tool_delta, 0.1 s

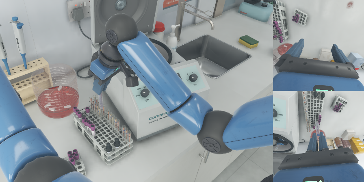R -90 479 588, -29 93 21, -58 0 -81, 11. L -320 491 437, 0 100 0, -76 0 -65, 94. Camera 743, 2 64 77, 100 -4 0

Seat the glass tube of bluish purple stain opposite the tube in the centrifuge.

R483471463502499507497 L500500500
